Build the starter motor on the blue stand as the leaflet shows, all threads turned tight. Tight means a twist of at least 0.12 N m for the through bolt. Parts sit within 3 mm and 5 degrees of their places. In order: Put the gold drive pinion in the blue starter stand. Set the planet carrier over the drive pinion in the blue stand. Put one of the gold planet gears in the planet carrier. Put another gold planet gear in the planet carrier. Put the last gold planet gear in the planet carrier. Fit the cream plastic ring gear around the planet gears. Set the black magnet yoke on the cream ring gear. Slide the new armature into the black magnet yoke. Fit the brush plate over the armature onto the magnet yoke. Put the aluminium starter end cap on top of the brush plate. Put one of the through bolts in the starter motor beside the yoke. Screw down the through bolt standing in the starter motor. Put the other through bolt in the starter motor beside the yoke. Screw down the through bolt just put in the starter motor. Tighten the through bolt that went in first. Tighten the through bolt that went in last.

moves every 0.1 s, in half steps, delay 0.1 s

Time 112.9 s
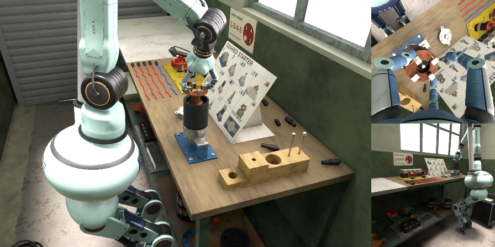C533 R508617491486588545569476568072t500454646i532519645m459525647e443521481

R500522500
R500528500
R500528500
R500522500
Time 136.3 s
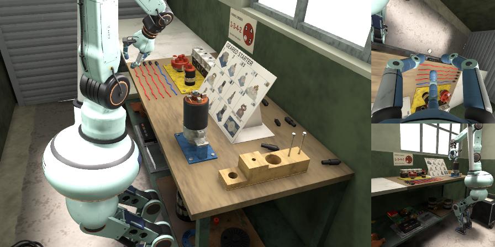C533 R447621548450582527489463592039t500473647i524514646m476514647e445521468

hold
B499502500
B499505500
B498508500
B497510500
B496513500
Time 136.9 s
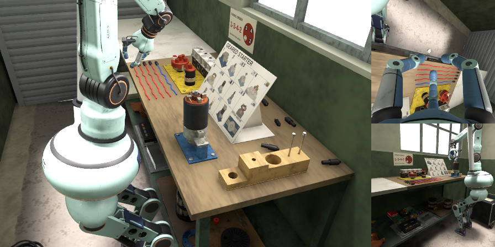C533 R446621549450582527489463592039t500473647i524514646m476514647e444521469

B495515500
B495517500
B494519500
B494521500
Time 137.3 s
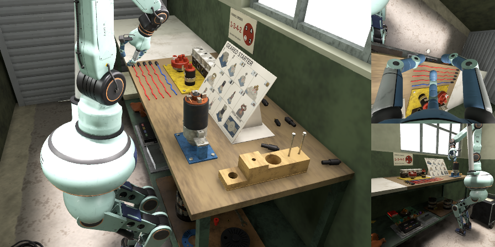C533 R442621555450582527489463592039t500473647i524514646m476514647e440521475

B493523500
B492526500
B492528500
B491529500
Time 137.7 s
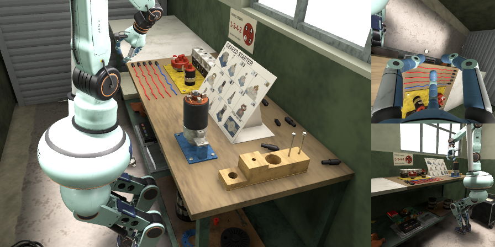C533 R435621563449582527490463592039t500473647i524514646m476514647e434521483

B490531500
B490532500
B490534501
B490535501
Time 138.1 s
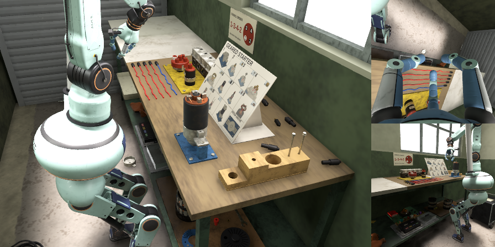C533 R427621574450582527489463592039t500473647i524514646m476514647e426521495

B489536500
B489537500
B489538500
B488538500
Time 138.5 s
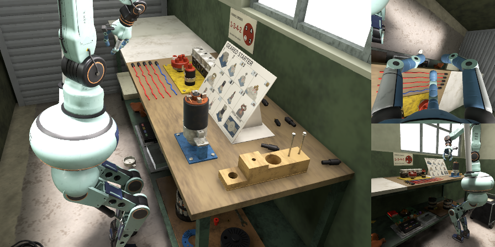C533 R419621586449582527489463592039t500473647i524514646m476514647e416521508

B488539500
B488540500
B488541500
B488540500
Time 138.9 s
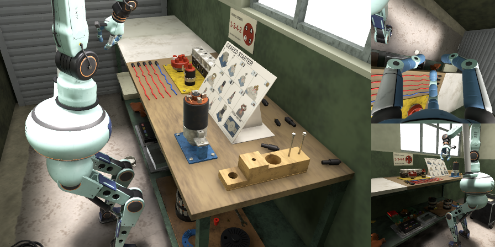C533 R407621602449582527489463592039t500473647i524514646m476514647e405521523

B488539500
B488539500
B488539500
B488539500
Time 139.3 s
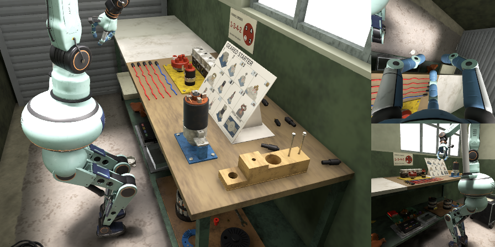C533 R397621615450582527489463592039t500473647i524514646m476514647e395521537

B489538500
B489537501
B489535501
B490534500
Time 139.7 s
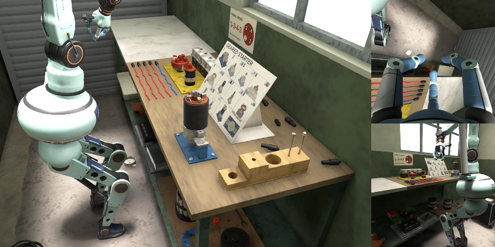C533 R386621632449582527489463592039t500473647i524514646m476514647e384521552

B490533500
B491531500
B491530500
B491528500
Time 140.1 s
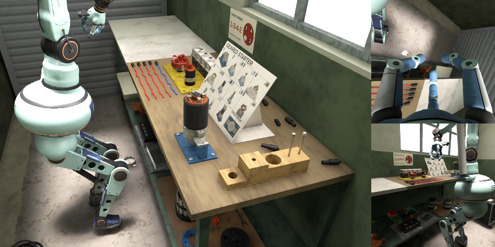C533 R378621642449582527489463592039t500473647i524514646m476514647e376521564

B492527500
B493525500
B493522500
B494520500
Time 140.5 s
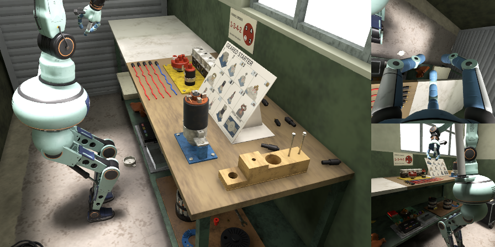C533 R370621654450582527489463592039t500473647i524514646m476514647e368521574

B495517500
B495515500
B496513500
B497511500
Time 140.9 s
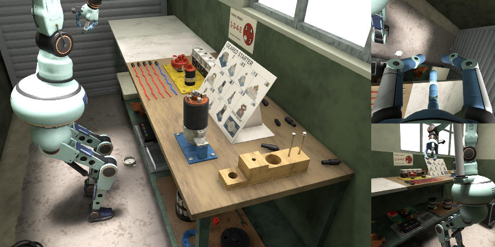C533 R365621660449582527489463592039t500473647i524514646m476514647e363521580

B498509500
B498506500
hold
hold
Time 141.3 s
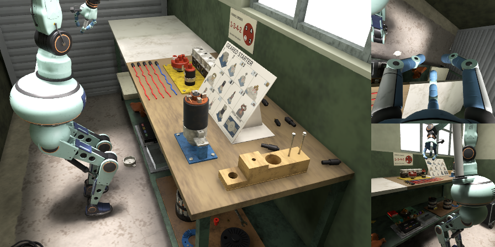C533 R362621664449582527489463592039t500473647i524514646m476514647e361521584

hold
hold
hold
hold
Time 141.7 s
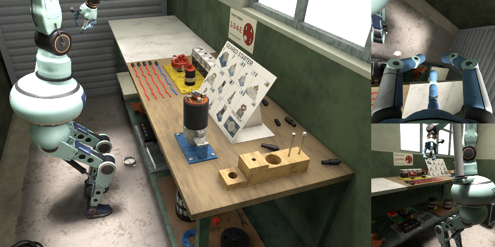C533 R362621664449582527489463592039t500473647i524514646m476514647e361521584

hold
R500502500
R500508500e500508500
R500518500e500520500
R500530500e502530499
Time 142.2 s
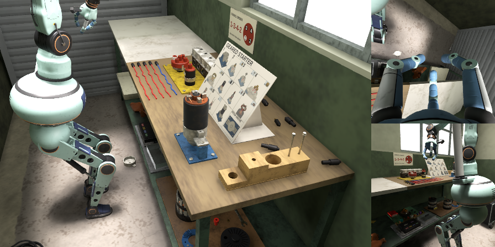C533 R362622664449582527489463592039t500473647i524514646m476514647e361521584

R500538500e503536501
R500548500e506538504
R500550500e507540506
R500544500e505540502
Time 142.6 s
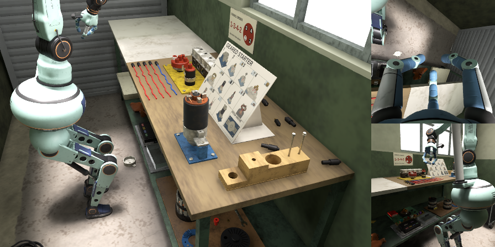C533 R362630664449582527489463592039t500473647i524514646m476514647e362529585

R500540500e504540498
R500540500e506540498
R501540502e506540499
R503538501e506540498
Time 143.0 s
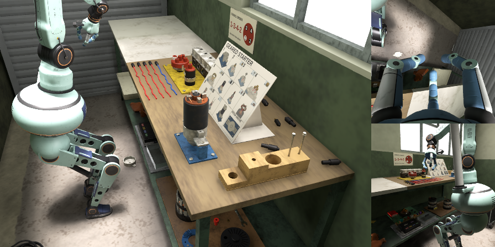C533 R362639664449582527489463592039t500473647i524514646m476514647e363537585

R502536499e507542495
R500540500e507542495
R500540500e508544494
R502538499e508544494
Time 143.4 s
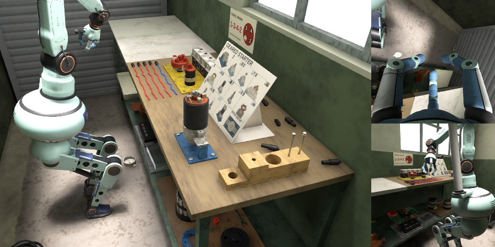C533 R363649664449582527489463592039t500473647i524514646m476514647e365546584

R502540499e508546494
R500540500e510546493
R498536501e509544492
R500536500e509544492
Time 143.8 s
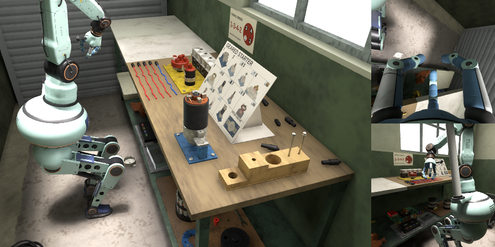C533 R363657664449582527489463592039t500473647i524514646m476514647e367556582

R500538500e509544492
R498536501e509542492
R497534499e509540492
R499530498e507538491
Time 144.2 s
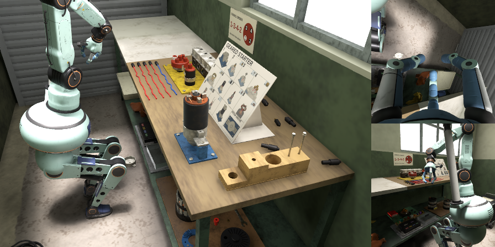C533 R363665664449582527489463592039t500473647i524514646m476514647e369566581

R500522500e505530491
R500510500
hold
hold
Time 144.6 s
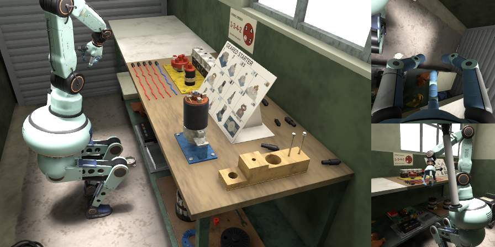C533 R362670664449582527489463592039t500473647i524514646m476514647e370572579

hold
R511516515497510499500t500497500i503501500m497501500
R525534533493522499500t500485500i513507500m487507500
R538552547489532496500t500473500i523513500m477513500
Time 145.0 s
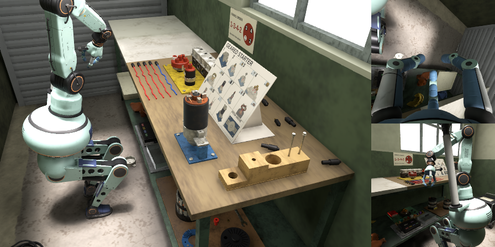C533 R363672665451582528492464593040t500472647i524514646m476514647e370571580

R543566555489538494500t500470500i526515500m474515500
R543578560489538494500
R540588563489536494500
R531598563488530492500
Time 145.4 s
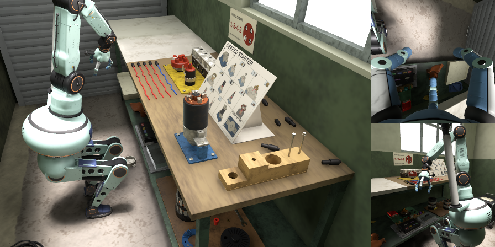C533 R372685677461586531515472595099t500441647i549528647m451528647e378572597

R518602557490524491500
R504604550492516491500
R492608547492508491500
R481608541492502491500
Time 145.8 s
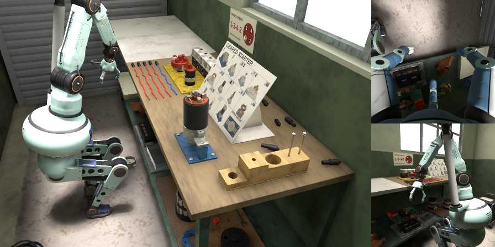C533 R377708689471591530531480593106t500439647i553530647m448530647e388580621

R472610536492496491500
R468612531492492492500
R467614525492492492500
R471612519492494492500
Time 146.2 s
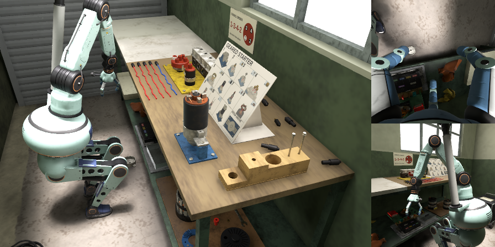C533 R372732697476594523528484595106t500438647i553530647m447530647e391595646

R473616514492496492500
R481616511494498492500
R488614507494498492500
R493616505496502491500
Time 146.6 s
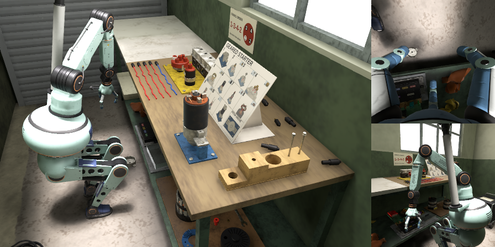C533 R367754700480597516524489596106t500438647i553530647m447530647e390615665

R498614505498504490500
R502614504500506489500
R506618504499508487500
R508618503501508487500
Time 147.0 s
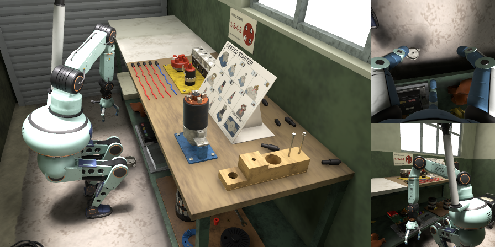C533 R366783701488598513525490596106t500438647i553530647m447530647e388638677

R510616502504508485500
R511616500507510482500
R511614500508510479500
R512616497512512477500
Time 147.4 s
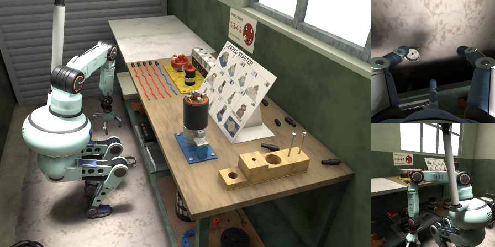C533 R369810701500599515530485594106t500438647i553530647m447530647e384663682

R515616494513514475500
R520614485515516474500
R525608478514518477500
R540602466512522482500
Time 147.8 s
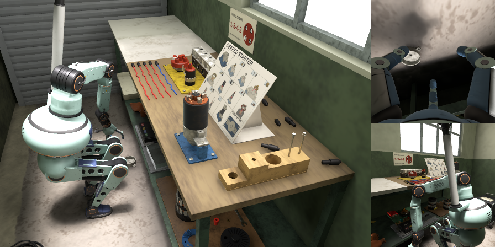C533 R373835700519596522536472589106t500438647i553530647m447530647e377691680

R554590457508528492500
R568566456499534509500
R578544458493534525500
R568522466493528529500
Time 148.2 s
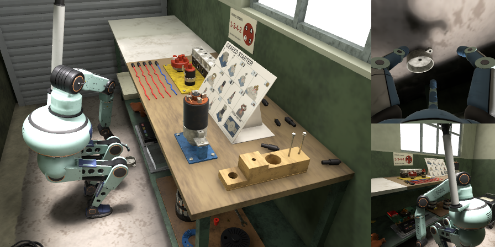C533 R384855691529594521552467579106t500438647i553530647m447530647e380711670

R549502477495520524500
R529496486496512517500
R517496493498504510500
R507498497498502505500
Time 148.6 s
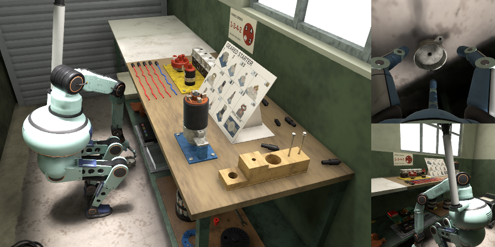C533 R395857685514598513569481570106t500438647i553530647m447530647e395710665

hold
hold
R506508499
R513520499
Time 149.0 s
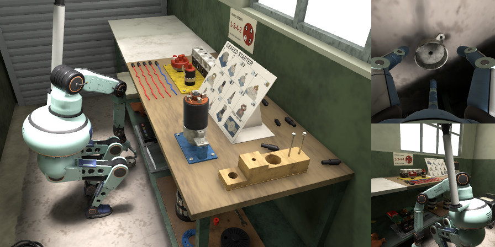C533 R396857685512599512570483570106t500438647i553530647m447530647e396710664

R512528497499502498500
R510532498
R504534498
R502532499
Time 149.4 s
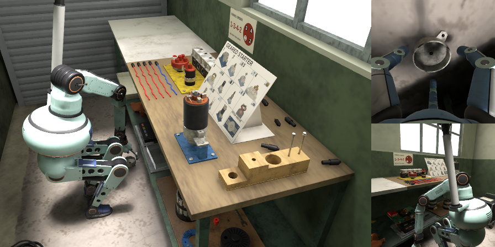C533 R398861685513598512570483569106t500438647i553530647m447530647e395716661

R500528500
R500520500
R500510500
R501504502
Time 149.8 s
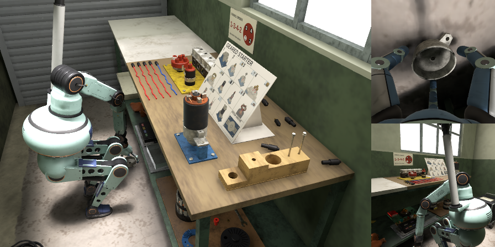C533 R399868685513598512570483569106t500438647i553530647m447530647e392722657

hold
Rt500507500i495497500m505497500
Rt500513500i489494500m510494500
hold
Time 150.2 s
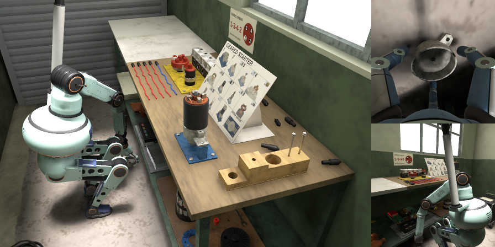C533 R399869685513598512570483569104t500440647i552530647m448530647e392723656

Ri489494500m510494500
Rt500495500i497498500m502499500
Rt500502500i490493499m509495499
Rt500510499i482489497m517491497
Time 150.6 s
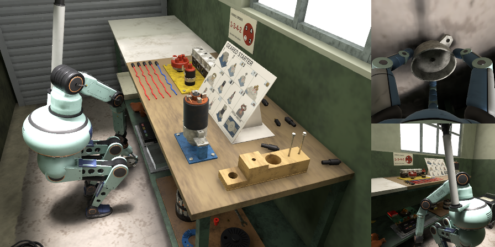C533 R399869685513598512570482569087t500448647i545526647m456525647e392723656

Rt500513498i479489496m520489496
Rm519491497
Rt500512499
hold
hold
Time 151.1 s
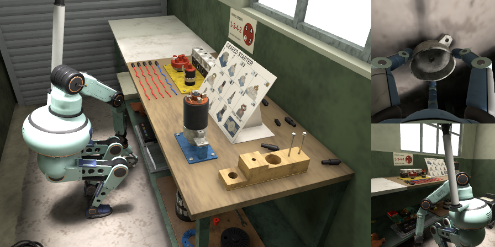C533 R399869685513598512570483569084t500448647i543524646m457523646e392723656

R496488502
R491474504499498498500
R480458513498492496500
R462446518498488494500
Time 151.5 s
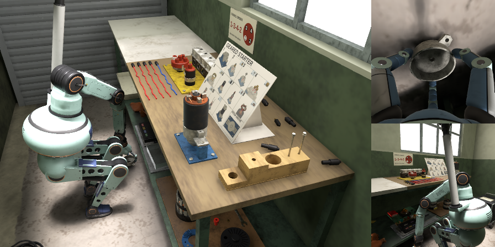C533 R398866685513598512570482569084t500448647i543524646m457523646e393720659

R445432524497486493500
R433426527497484493500
R433422527496482495500
R435418526497484497500
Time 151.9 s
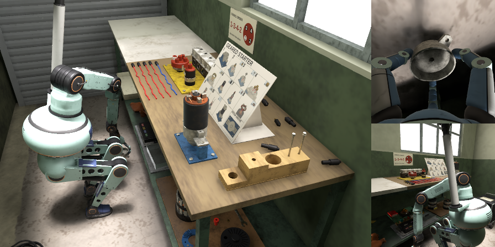C533 R387852690517598512561480577084t500448647i543524646m457523646e387706670

R440414523496486502500
R447408523496490506500
R456406519497496512500
R463402520499500518500
